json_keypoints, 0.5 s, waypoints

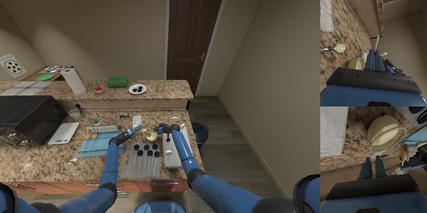R 644 25 1004, 47 62 -63, -66 72 22, 15. L 636 151 1048, 68 -72 -12, -22 -36 91, 3. Base. Camera 113 -2 1775, 72 -1 -69, -2 -100 0
{"right": {"points": [588.5, -49.7, 1079.7, 656.0, 12.2, 1000.3, 632.6, 37.6, 1008.0]}, "left": {"points": [554.0, 237.3, 1062.5, 633.3, 146.6, 1059.1, 638.5, 154.9, 1037.9]}, "base": [0.0, 0.0, 0.000]}

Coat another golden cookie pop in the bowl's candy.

{"right": {"points": [585.1, -46.9, 1049.0, 652.7, 15.1, 969.6, 629.3, 40.4, 977.3]}, "left": {"points": [553.8, 237.3, 1062.8, 632.8, 146.1, 1060.5, 638.6, 155.3, 1036.9]}, "base": [-0.1, 0.1, 0.000]}
